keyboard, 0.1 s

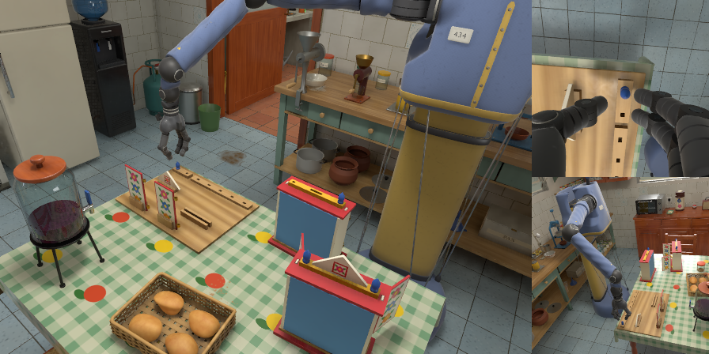R -338 772 1336, 0 100 0, 58 0 81, 33, tips 0 -29 177, 15 27 178, -15 26 179. Base. Camera 880, 3 55 84, 100 -6 0

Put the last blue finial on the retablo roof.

> f1
